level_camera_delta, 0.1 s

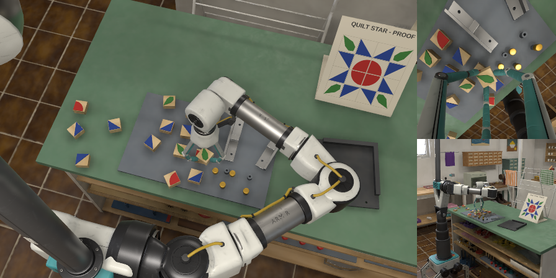R -11 1252 506, 0 100 0, -8 0 -100, 42, tips 0 -28 199, 22 13 199, -25 14 199. Base. Camera 1333, 0 91 41, 100 0 0

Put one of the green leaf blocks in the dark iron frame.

R574500503501517499485t500507499i498498500m508493498 B500500500
